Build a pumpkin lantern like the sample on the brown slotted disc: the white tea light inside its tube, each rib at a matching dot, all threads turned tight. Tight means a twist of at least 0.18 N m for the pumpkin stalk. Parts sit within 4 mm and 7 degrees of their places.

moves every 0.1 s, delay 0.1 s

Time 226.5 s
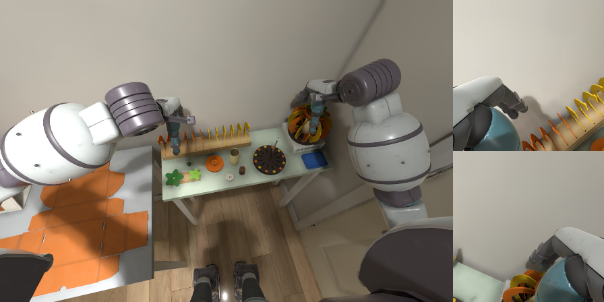C559 R576627361500600500494500600119t521486652i530630654m506630655e623636251 L464624339500600501506501400119t521513652i530370654m506370654e361599271

hold
R497501499500502502500
R492503498500504504500
R487505498499506506500
R483506497499508508500
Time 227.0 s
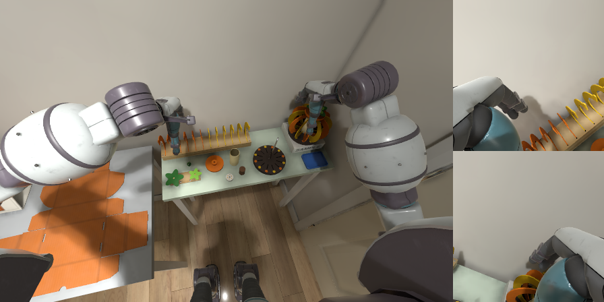C559 R574628360497600500498500600119t521486652i530630654m506630655e621638250 L464624339500600501506501400119t521513652i530370654m506370654e361599271

R480508496499510510500
R478509496500512511500
R476509495500513512500
R475510495499513512500
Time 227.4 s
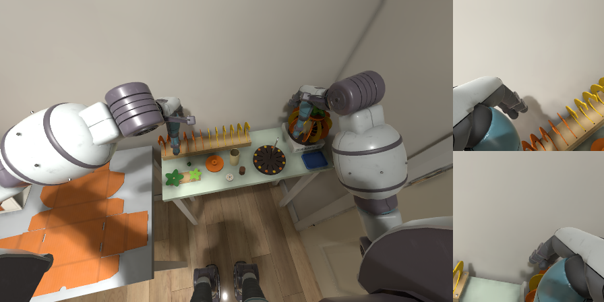C559 R565631359482598501514501599119t521486652i530630654m506630655e611644248 L464624339500600501506501400119t521513652i530370654m506370654e361599271

R476510495499512512500
R476510495499512512500
R477509495499511511500
R479509495500511510500
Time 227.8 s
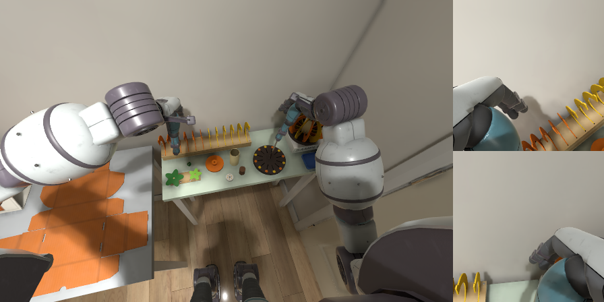C559 R554635357465594505530507595119t521486652i530630654m506630655e596651242 L464624339500600501506501400119t521513652i530370654m506370654e361599271

R482508496500509509500
R485506496499507508500
R491503498500505505500
hold
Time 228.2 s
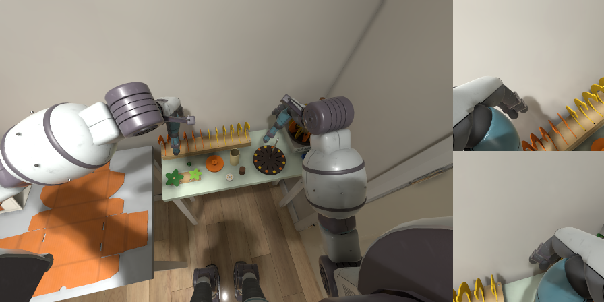C559 R546637356454588509541512591119t521486652i530630654m506630655e585656237 L464624339500600501506501400119t521513652i530370654m506370654e361599272

hold
R500500500
hold
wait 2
B496496499
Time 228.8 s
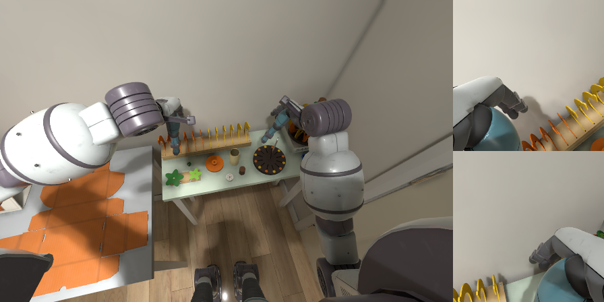C559 R545638356454588510541512590119t521486652i530630654m506630655e583656236 L464624339500600501506501400119t521513652i530370654m506370654e361599271

B489490497
B481483495
B474478493
B468472491
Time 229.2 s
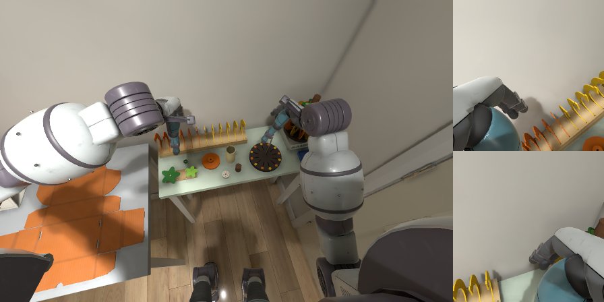C560 R546638355454588510541512590119t521486652i530630654m506630655e582656236 L464624339501600500506500400119t521513652i530370654m506370654e360598271

B463468490
B460466490
B459465489
B459465489
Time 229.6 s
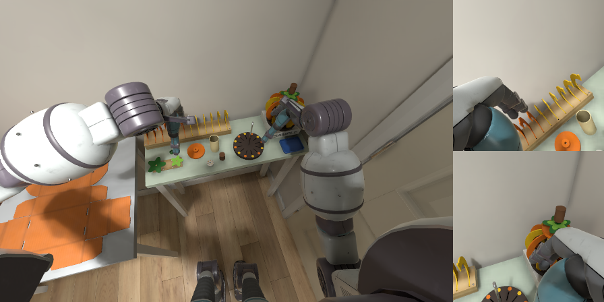C559 R545638355454588510541512590119t521486652i530630654m506630655e581656238 L464624339500600501506501400119t521513652i530370654m506370654e358599273

B461466489
B464468490
B468472491
B473477493
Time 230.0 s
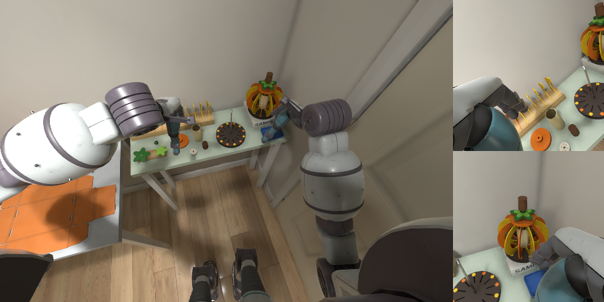C559 R545638356454588510541511590119t521486652i530630654m506630655e581656238 L464624339500600501506501400119t521513652i530370654m506370654e358599273

B480483495
B488489496
B495495498
hold
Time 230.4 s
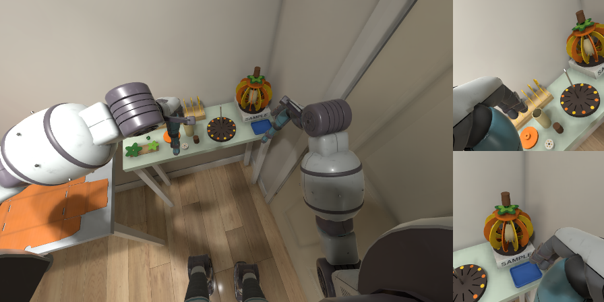C559 R545638356454588510541511590119t521486652i530630654m506630655e582656237 L464623340500600501506501400119t521513652i530370654m506370654e360599273

hold
hold
hold
hold
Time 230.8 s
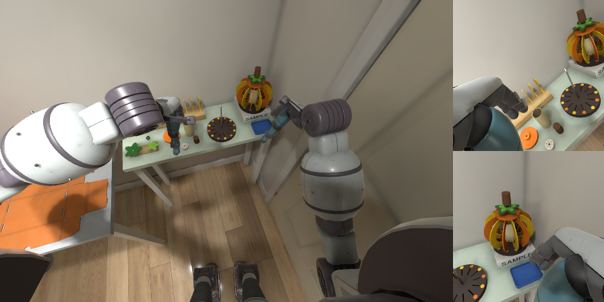C560 R546638355454588510541512590119t521486652i530630654m506630655e583656235 L464624339500600501506501400119t521513652i530370654m506370654e361598271

hold
hold
hold
hold
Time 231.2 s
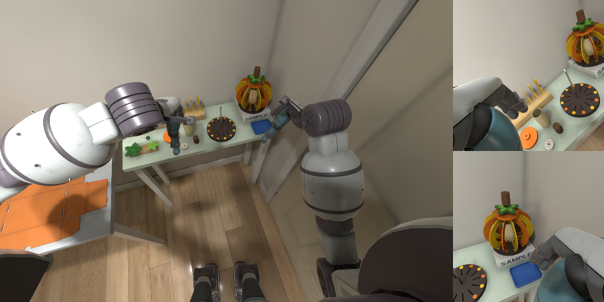C559 R545638356454588510541512590119t521486652i530630654m506630655e583656235 L464624339500600501506501400119t521513652i530370654m506370654e361599271

hold
Lm500501500
Li497500500m500518500
Li494500500m500549485
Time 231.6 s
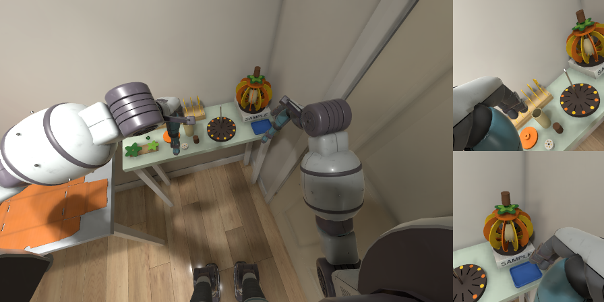C559 R545638356454588510541512590119t521486652i530630654m506630655e583656236 L464624339500600501506501400119t521514652i530370654m506371654e361599272

Li493500499m502567457
Li494500499m503554442
Lm503526455
Li499500500
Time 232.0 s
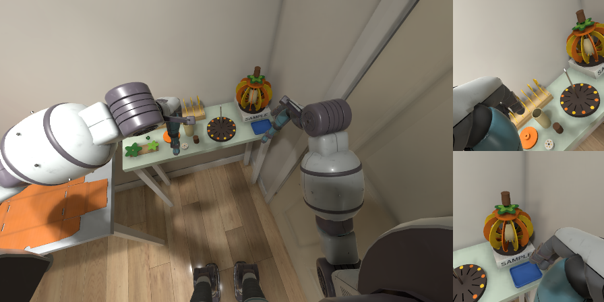C559 R545638356454588510541512590119t521486652i530630654m506630655e583656236 L464624339500600501506501400086t521514652i522371653m508442606e361599271

Lm500502494
hold
Lm500500499
hold
L499504502500497499500t500497501i500510502
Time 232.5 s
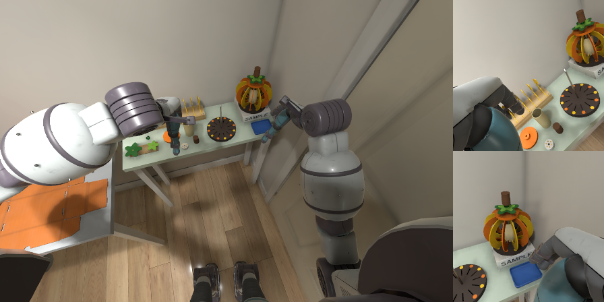C559 R545638356454588510541512590119t521486652i530630654m506630655e583656236 L464624339500600501506501400085t521514652i522371653m509446593e361599271

L497511505501492497500t500493502i500513502
L495520509501485495500t500490501i500515501
L494528512502479494500t500489501i500512500
L493533514503475493500t500489500i500511500
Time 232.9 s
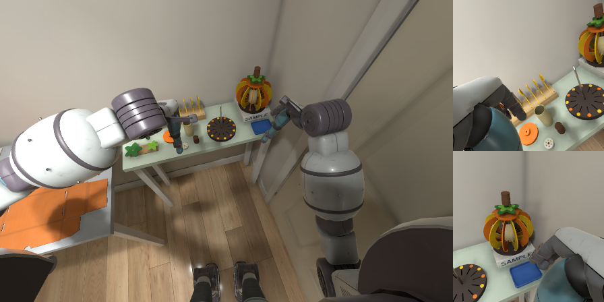C559 R546638356454588510541512590119t521486652i530630654m506630655e583656236 L463630342505600502521501402069t522505654i522386655m509446593e362602270

L493536515505474492500t500490500i500510500e515527487
L493536515506473493500t500490500i500511500e516527489
L494537514506473494500t500490500i500511500e520529490
L494537515507473494500t500490500i500511500e524530490
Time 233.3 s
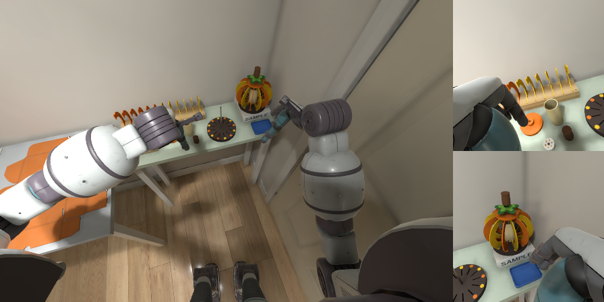C559 R546638355454588510541512590119t521486652i530630654m506630655e583656236 L460644348514598511556502417050t522493654i522399655m509445593e368613265

L495536516507473494500t500491500i500505500e526530491
L495536516508472495500t500491500i500505500e529530492
L495536516509472496500t500490500e532530494
L495535516509473497500t500501500i500501500e534528495
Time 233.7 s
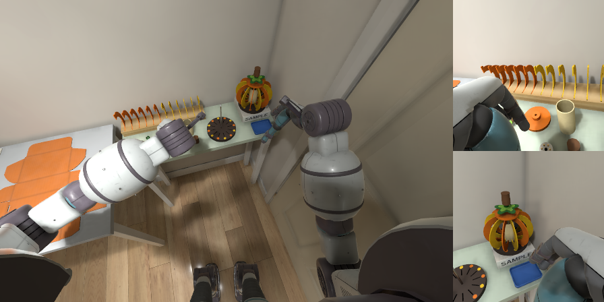C559 R546638356454588510541512590119t521486652i530630654m506630655e583656236 L458659356515595527583502445034t522482654i522408655m509445593e378625261

L495535516509474498500t500495499i501509499m500500498e535527497
L495530515509476499500t500499499i500501500m499500500e534523500
L497528512507479500500t500495500m500500501e531519500
L498521509505485500500t500494500i500503500m500500501
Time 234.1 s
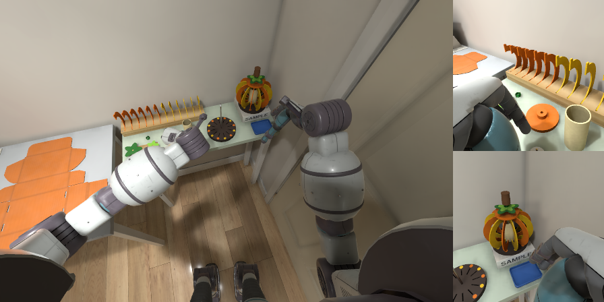C559 R545638355454588510541512590119t521486652i530630654m506630655e583656235 L455673362507591541597503478028t522477653i522412654m508446592e391635259

L499516505503491500500t500488498i501511498m500500496
L500513501502496501500t500499500i500499500m500500499
Lm500500501
Li499492501
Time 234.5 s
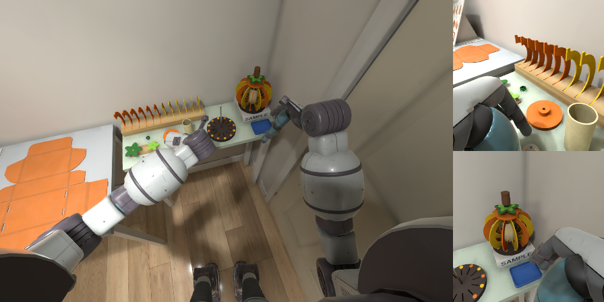C559 R545638356454588510541512590119t521486652i530630654m506630655e583656236 L455679365501589545599504489019t522470653i523415654m508446591e399640259

hold
hold
L499506499500500499500
L499511498
L499513498
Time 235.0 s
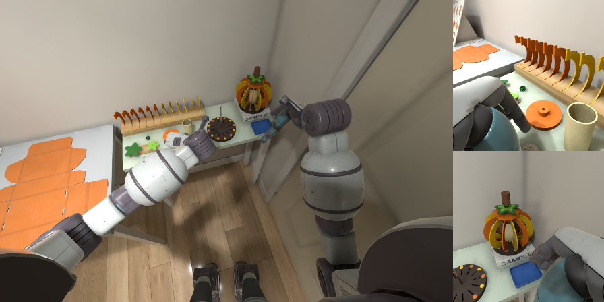C559 R545638356454588510541512590119t521486652i530630654m506630655e583656236 L455680365502589546599504489026t522474653i522410655m509446593e399640258

L500511499
L500508500
L500505500e499500502
L500502500e499499503
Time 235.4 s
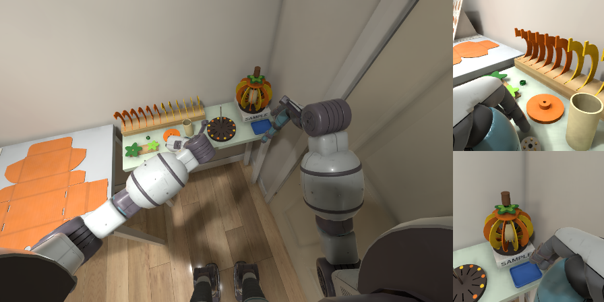C559 R545638356454588510541512590119t521486652i530630654m506630655e583656236 L455684364502589546599503489026t522474653i522410655m509446593e399641257

hold
Lt499500500
Lt499497500i500501500
Lt499494500i500504500
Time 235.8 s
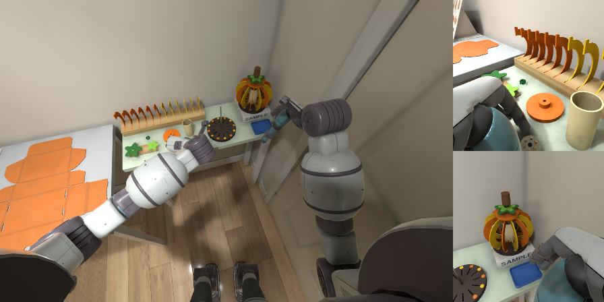C559 R546638355454588510541512590119t521486652i530630654m506630655e583656236 L455685364502589546599503489026t522474653i522410655m509446593e399641257

hold
Lt500495500i500504500
Lt500496500i500504500
Lt500496500i500504500
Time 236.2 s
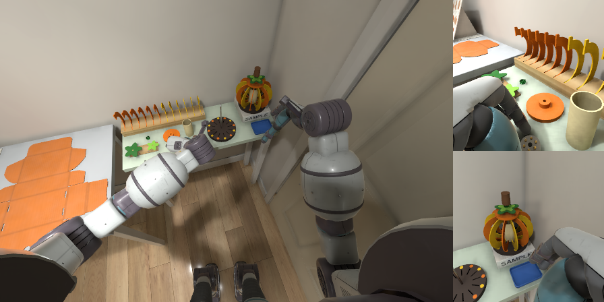C559 R546638355454588510541512590119t521486652i530630654m506630655e583656236 L455685364502589546599503489017t521467653i522415655m509446593e399641257

Lt500496500i501505500
Lt500496500i501505500
Lt500499500i500501500
Lt500497499i500503499m500500497
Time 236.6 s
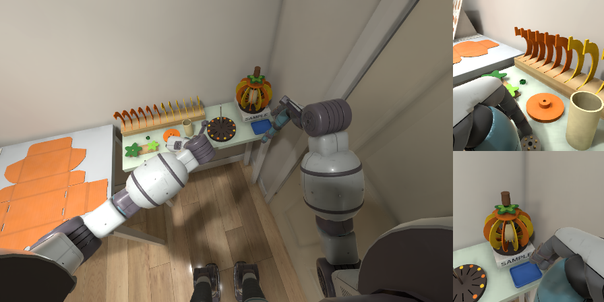C559 R545638355454588510541512590119t521486652i530630654m506630655e583656236 L455685364502589546599503489013t521465654i523418655m509446593e399641257

Lm500501496
L500498500t500494499i500506499
L500495500m500500496
L500491500i501505499m500500496
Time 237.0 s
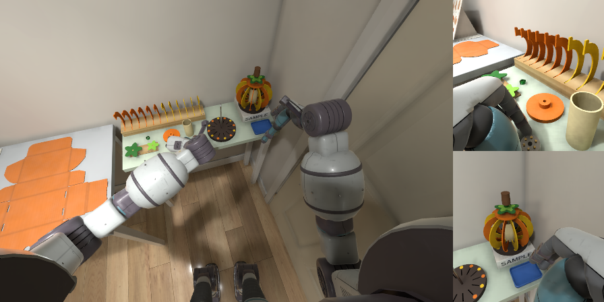C559 R546638355454588510541512590119t521486652i530630654m506630655e583656235 L455684364502589546599503489012t521465653i523418655m509446589e399641257

L500489500t501495499
L500489500m500500497
L500492500
L500496500
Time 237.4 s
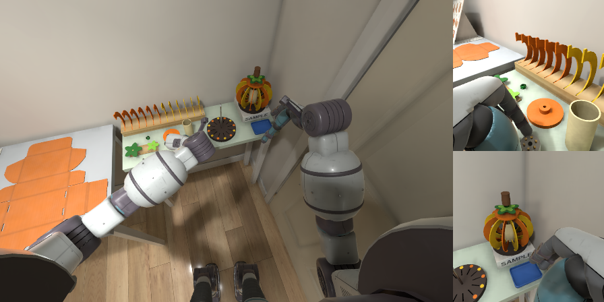C559 R545638355454588510541512590119t521486652i530630654m506630655e583656236 L455680364502589546599503489012t521464653i523418655m509446585e399640257

hold
hold
L505490503499505500500
L511479507499512500500e487489509
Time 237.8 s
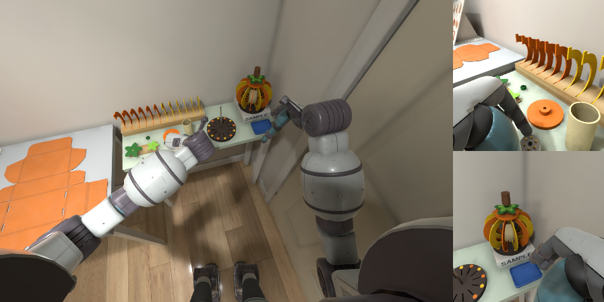C559 R546638355454588510541512590119t521486652i530630654m506630655e583656235 L455679364502589545599503489012t521464653i523418655m509446584e398640258

L518469513500521500500e479482513
L524466516500527499500e476479515
L528463518500531499500e476477517
L529462519500532499500e477475519
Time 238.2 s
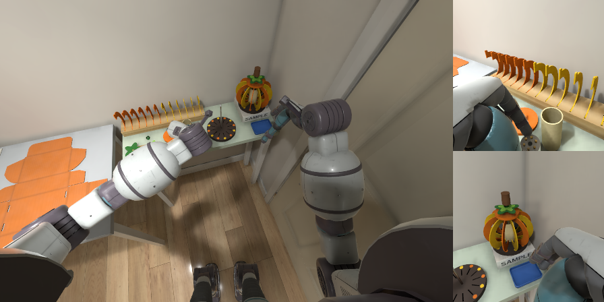C559 R546638356454588510541512590119t521486652i530630654m506630655e583656236 L464667369516589542591504459012t521464653i523418655m509446584e392634263

L529461520499532499500e478473520
L528460521499532498500e479471522
L526459523500532498500e480469523
L525460524500532498500e483468525
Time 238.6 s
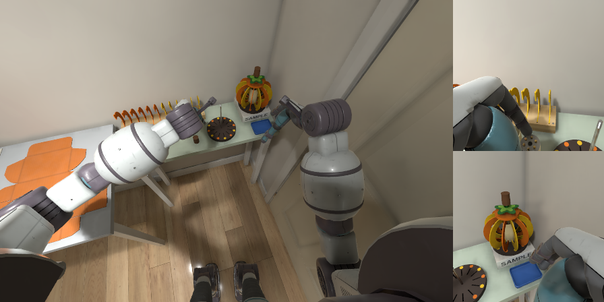C559 R545638356454588510541512590119t521486652i530630654m506630655e583656236 L476650377532590530564503423012t521464653i523418655m509446584e384623272

L528462525500532498500e489468528
L530467525500531498500
L531477523500528499500
L529486520500523499500
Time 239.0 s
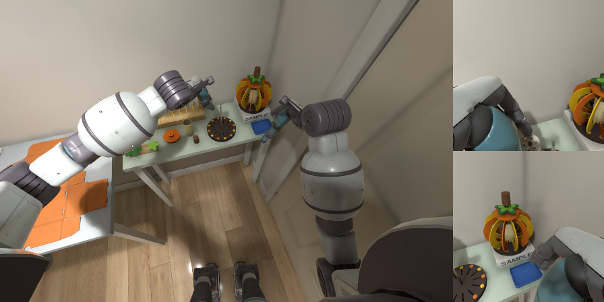C559 R546638356454588510541512590119t521486652i530630654m506630655e583656236 L489636387542590513524502403012t521464653i523418655m509446584e380611284

L522498513500516498500t502495499
L512506507500510498500
L505508502500505499500
L501505501
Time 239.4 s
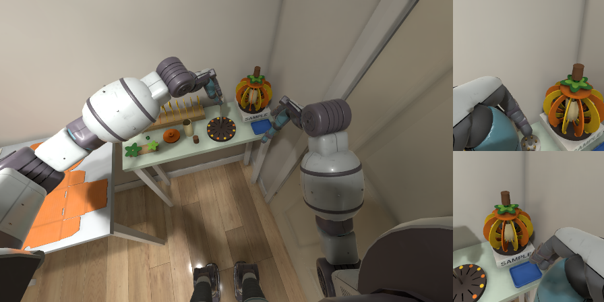C559 R545638355454588510541512590119t521486652i530630654m506630655e583656235 L497636391545589503503502400012t522465653i523418655m509446584e382606291

hold
L500503500
hold
hold
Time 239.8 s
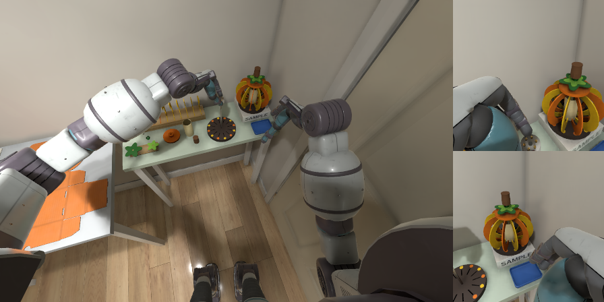C559 R545638356454588510541512590119t521486652i530630654m506630655e583656236 L497637391545589503503502400012t522465653i523418655m509446584e383607291

L500501500
hold
hold
hold
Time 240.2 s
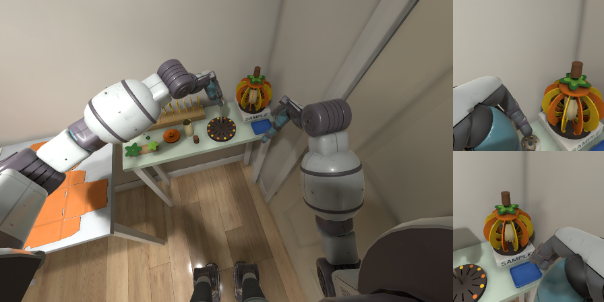C559 R545638356454588510541512590119t521486652i530630654m506630655e583656236 L497637391545589503503502400012t522465653i523418655m509446584e383607291

hold
L499500499
L498502498
L499503498
L500504499
L500503500
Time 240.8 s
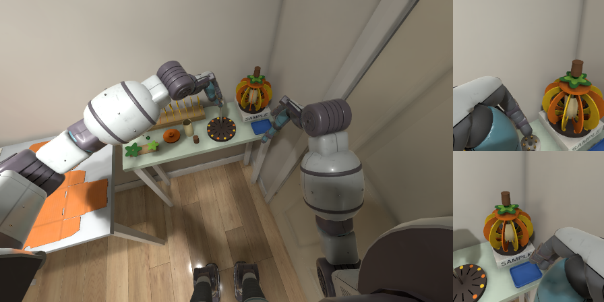C559 R546638356454588510541512590119t521486652i530630654m506630655e583656236 L497638390545589503503502400012t522465653i523418655m509446584e382607290

L500503501
L500504501
L500505500
L500506500
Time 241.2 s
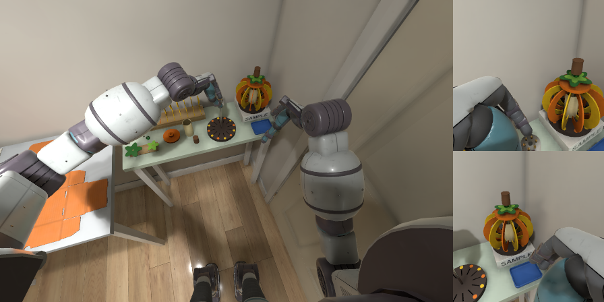C559 R545638356454588510541512590119t521486652i530630654m506630655e583656236 L496640390545589503503502400012t522465653i523418655m509446584e383608290

L500506500
hold
L500502500
hold
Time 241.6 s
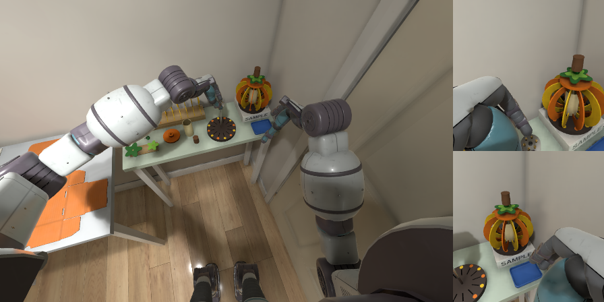C559 R545638356454588510541512590119t521486652i530630654m506630655e583656236 L496642390545589503503502400012t522465653i523418655m509446584e383609289

hold
L500502499
L500508499e499500500
L500515500
L500523500
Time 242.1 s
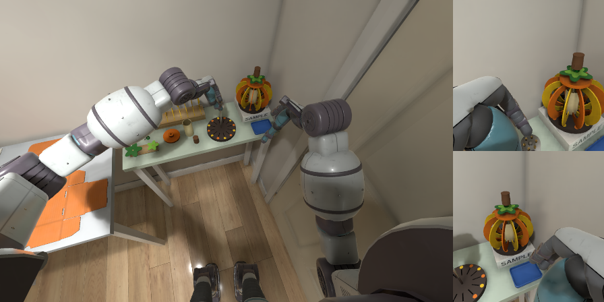C559 R545638355454588510541512590119t521486652i530630654m506630655e583656236 L496644390545589503503502400012t522465653i523418655m509446584e383609289

L500527500
L500530500
L500530500
L499531500e504509494
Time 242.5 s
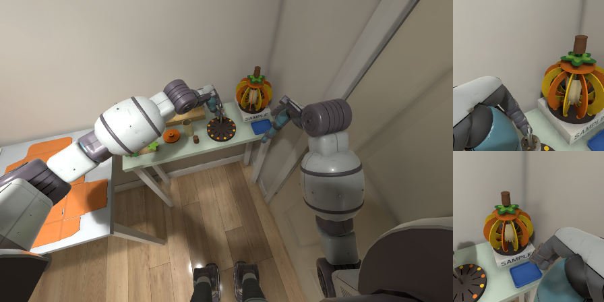C559 R546638355454588510541512590119t521486652i530630654m506630655e583656236 L497655390545589503503502400012t522465653i523418655m509446584e384613286

L499530500e504508494
L500530500e505509494
L500531499e507510494
L500528499
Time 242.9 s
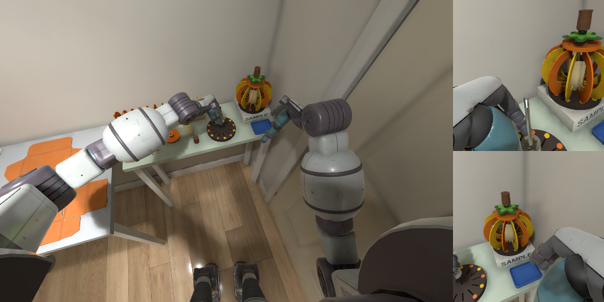C559 R546638355454588510541512590119t521486652i530630654m506630655e583656236 L496668390545589503503502400012t522465654i523418655m509446584e386617284

L500524500
L500521500
L500516500
L500510500
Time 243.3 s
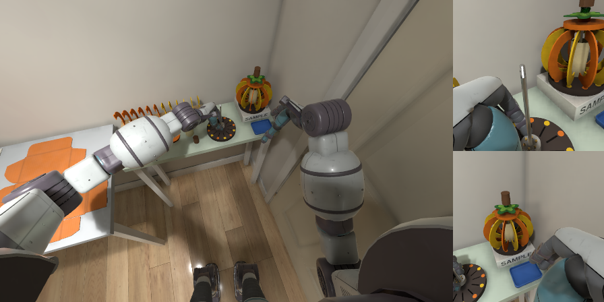C559 R545638356454588510541512590119t521486652i530630654m506630655e583656236 L496678390545589503503502400012t522464653i523418655m509446584e389620282

L500506500
hold
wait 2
Lt500498500i500502500
Lt499500500i500501500
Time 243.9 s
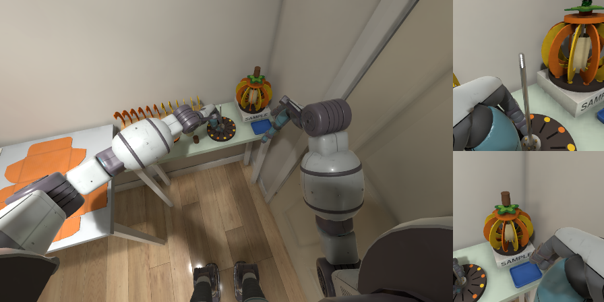C559 R545638356454588510541512590119t521486652i530630654m506630655e583656236 L496680390545589503503502400012t522464653i523418655m509446584e390621281

Lt500501500i500499500
hold
Lt501501500i500499500
Li500499500
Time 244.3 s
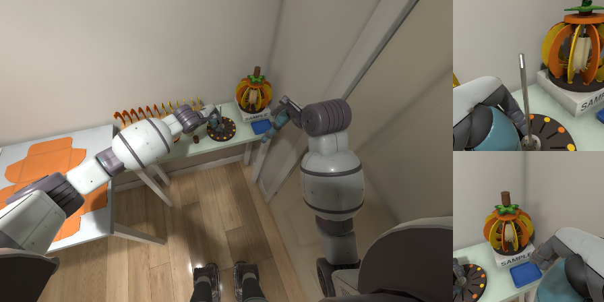C559 R545638356454588510541512590119t521486652i530630654m506630655e583656236 L496680390545589503503502400014t522466654i523417655m509446584e390622281

Lt500505500i499495500
Lt499506500i499495500m500500503
Lm500500506
Li500499500m500500507
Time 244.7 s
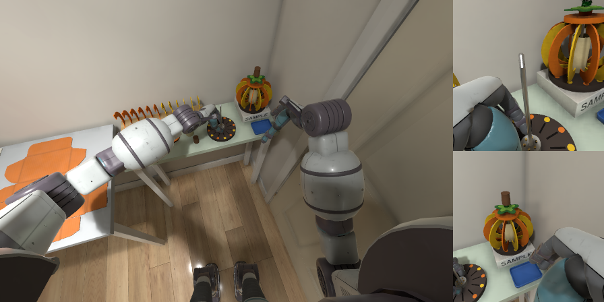C559 R545638356454588510541512590119t521486652i530630654m506630655e583656236 L496680390545589503503502400020t522470654i522413655m509446585e390622281

Lm500500503
Lm500500503
hold
L500499500
L497492499
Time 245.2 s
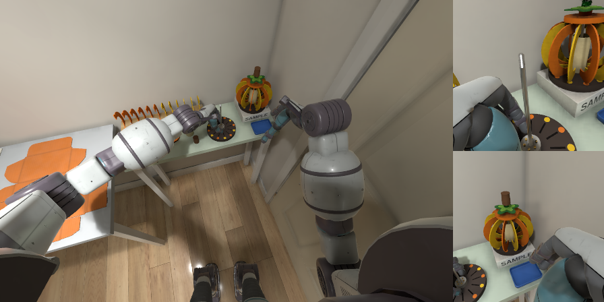C559 R545638356454588510541512590119t521486652i530630654m506630655e583656236 L496680390545589503503502400023t522472654i522411655m509446592e390622281

L491481499
L485471499500496500500e485489499
L481467498499488501500
L479469496499480502500t500502500i500498500
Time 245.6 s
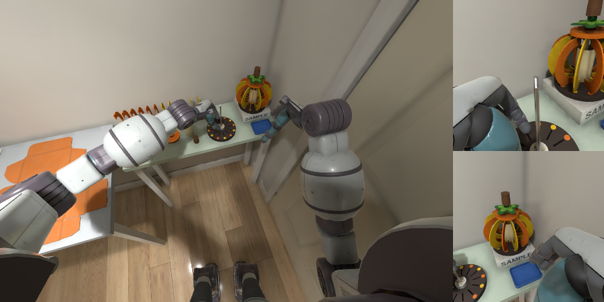C559 R546638356454588510541512590119t521486652i530630654m506630655e583656236 L492671390545589505507502400023t522472654i522411655m509446592e386619281

L477474495500474503500t500506500i499495500
L474483495500471504500e508514490
L471494494499470504500e511514492
L469499495498470504500e514514494
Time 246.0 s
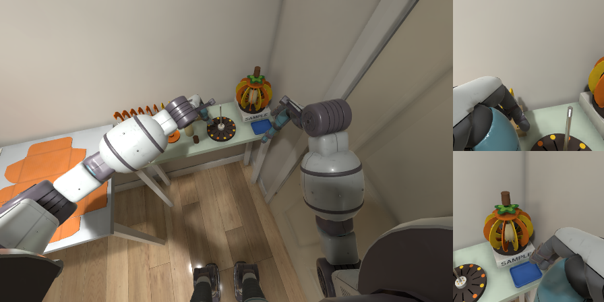C559 R545638356454588510541512590119t521486652i530630654m506630655e583656236 L481662389537591520543502410030t522477654i522407655m509446592e386622276

L469497494498470504500e516513497
L470493494498470504500e517511501
L471492493498470504500e519510505
L474493494497473503500
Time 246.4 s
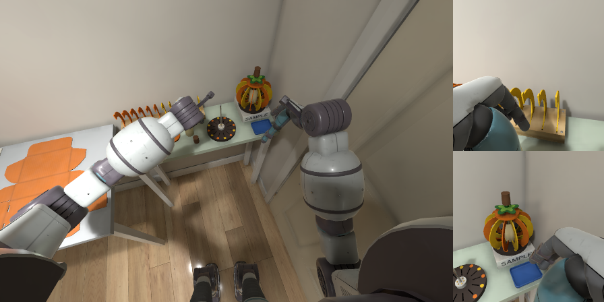C559 R546638356454588510541512590119t521486652i530630654m506630655e583656236 L468660387523592531576502436031t522478654i522406655m509446592e391628274

L477496496497476503500
L483502497498482503500
L491509498499489502500
L496511499499495501500
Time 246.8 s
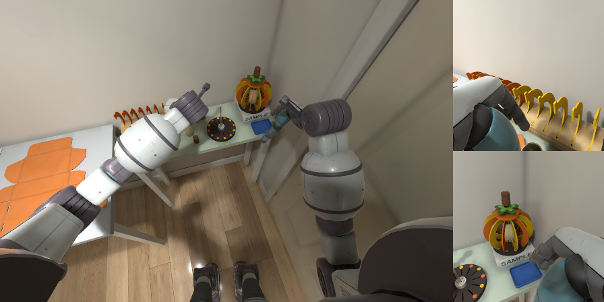C559 R545638356454588510541512590119t521486652i530630654m506630655e583656236 L459659385511594533592503461031t522478654i522406655m509446592e398631275

hold
hold
hold
hold
L501506500500500501500
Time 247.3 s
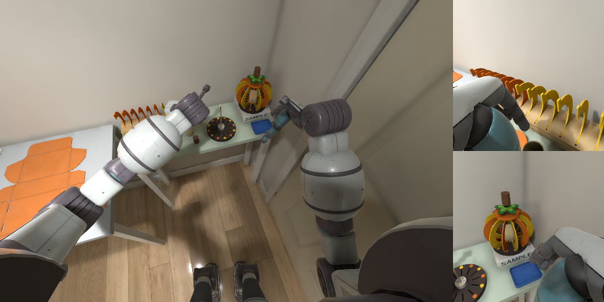C559 R545638356454588510541512590119t521486652i530630654m506630655e583656236 L458661385510594533593503464031t522478654i522406655m509446592e399632275

L502512500
L502515499e501502498
L500513500e499501498
L499513500e500501497
